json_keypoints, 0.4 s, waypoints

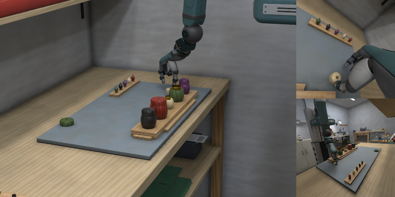R 529 -236 57, 0 0 -100, 88 -47 0, 28, tips 15 17 124, 15 77 125, 6 44 74. Base. Camera -90 1494 623, 36 -88 -33, -93 -37 -2
{"arm": {"points": [529.8, -235.8, 176.9, 508.3, -225.1, 56.9, 550.6, -247.5, 56.9], "thumb": [15.0, 17.2, 124.0], "index": [15.1, 76.8, 125.2], "middle": [6.3, 43.5, 74.2]}, "base": [0.0, 0.0, 0.000]}

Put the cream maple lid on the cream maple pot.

{"arm": {"points": [530.9, -236.3, 161.1, 509.6, -225.5, 41.1, 551.8, -247.8, 41.1], "thumb": [15.2, 17.6, 124.0], "index": [15.1, 76.9, 125.2], "middle": [6.3, 43.5, 74.3]}, "base": [-0.1, 0.0, 0.001]}
